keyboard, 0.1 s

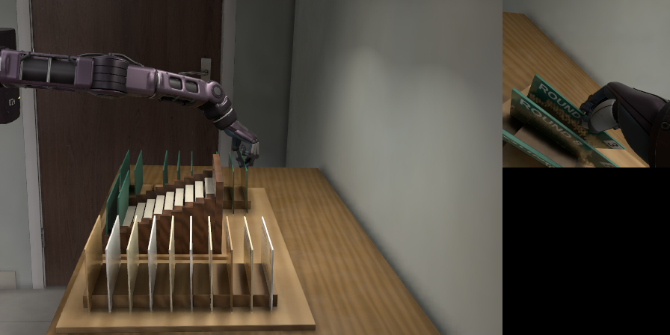R -1 405 1524, 0 100 0, 100 0 9, 0, tips 12 33 104, 20 44 105, 5 44 105, -9 34 53, -18 33 48. Base. Camera 521, 1 26 96, 100 -4 0

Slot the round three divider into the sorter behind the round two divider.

> r15 s1
